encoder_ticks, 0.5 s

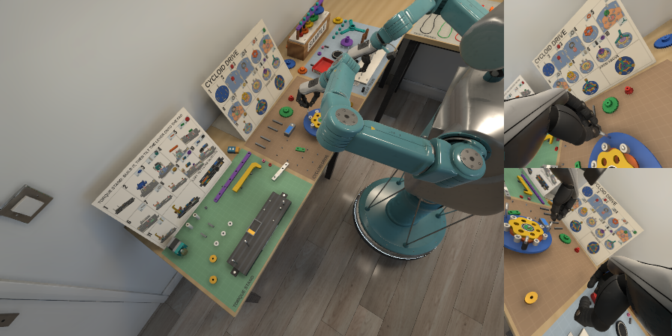R joints 103 50 -83 128 62 -78 64, 492 -142 125, 0 0 -100, 96 29 0, 10, tips 17 29 106, 17 65 108, 6 44 74. L joints 119 21 -105 101 67 -85 102, 574 86 122, 0 0 -100, -94 -35 0, 3, tips 15 -38 124, 24 -55 126, 6 -57 125. Torso joints 210. Base. Camera 283 739 916, 36 -33 -87, -83 -55 -13
3217,2614,1103,3506,2751,1161,2771,10,17,29,106,17,65,108,6,44,74,3403,2290,857,3197,2808,1078,3206,3,15,-38,124,24,-55,126,6,-57,125,210,0,0,2048

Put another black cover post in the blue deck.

3217,2614,1103,3506,2751,1161,2771,10,17,29,106,18,65,108,6,44,74,3399,2298,848,3237,2766,1076,3255,0,16,-45,122,23,-51,125,6,-53,123,210,0,0,2048
